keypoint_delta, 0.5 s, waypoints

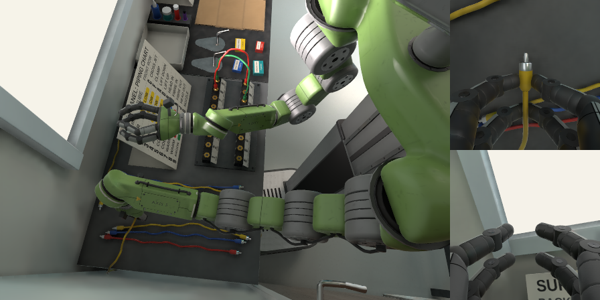R -254 664 356, -99 -9 -5, -7 21 98, 22, tips 19 -19 147, 18 19 147, -18 19 147, -18 -19 147. L -260 927 163, -2 100 -5, 95 1 -31, 6, tips 19 11 145, 18 -11 145, -18 -3 145, -18 5 146. Base. Camera 1776, 3 92 39, 100 -3 0

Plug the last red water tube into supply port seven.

R502498501501500494499500502t500500500i500500500m500499500r500499500 L523466486427493488441483488t500467478i500545466m500544462r500456462 B499499500
